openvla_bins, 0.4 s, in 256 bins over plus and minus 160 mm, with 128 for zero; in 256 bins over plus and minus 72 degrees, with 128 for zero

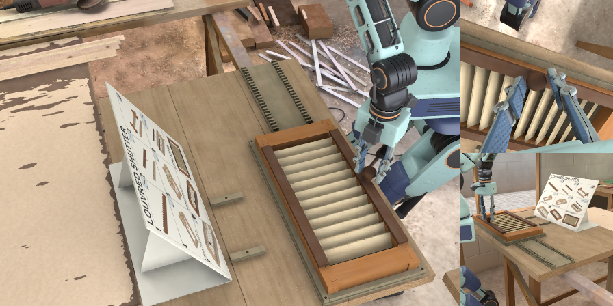R 323 37 1286, 2 68 73, 78 45 -44, 40. Camera 1056, -2 -69 -73

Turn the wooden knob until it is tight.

128 128 128 127 93 91 73
